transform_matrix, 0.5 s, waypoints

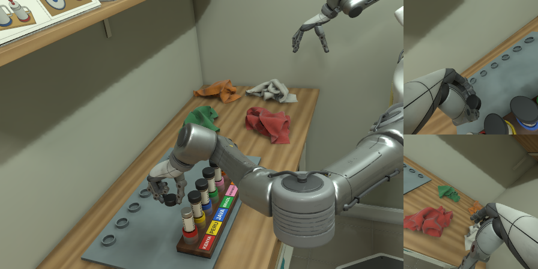R 471 -399 1102, 0 0 -100, 100 0 0, 104, tips 9 -10 133, 25 112 135, 7 113 135, -11 113 131. L 619 443 946, 1 0 -100, -99 -14 -1, 31, tips 15 -26 134, 26 -73 135, 7 -73 135, -11 -45 61. Base. Camera 64 1085 1602, 48 -73 -49, -86 -49 -12
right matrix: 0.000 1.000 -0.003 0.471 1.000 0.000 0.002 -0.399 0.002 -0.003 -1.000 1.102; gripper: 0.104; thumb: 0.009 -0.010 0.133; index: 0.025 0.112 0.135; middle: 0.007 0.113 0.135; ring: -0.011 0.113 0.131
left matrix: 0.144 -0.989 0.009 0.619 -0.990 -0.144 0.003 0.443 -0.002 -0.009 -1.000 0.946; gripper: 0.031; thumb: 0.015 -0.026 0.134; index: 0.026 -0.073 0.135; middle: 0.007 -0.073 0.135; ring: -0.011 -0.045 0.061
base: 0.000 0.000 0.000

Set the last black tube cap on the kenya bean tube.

right matrix: 0.000 1.000 0.000 0.471 1.000 0.000 0.002 -0.399 0.002 0.000 -1.000 1.102
left matrix: 0.138 -0.990 -0.003 0.554 -0.990 -0.138 0.001 0.464 -0.002 0.003 -1.000 0.962; gripper: 0.015; thumb: 0.016 -0.042 0.130; index: 0.024 -0.065 0.133; middle: 0.007 -0.065 0.132; ring: -0.011 -0.046 0.061
base: 0.000 -0.001 0.000
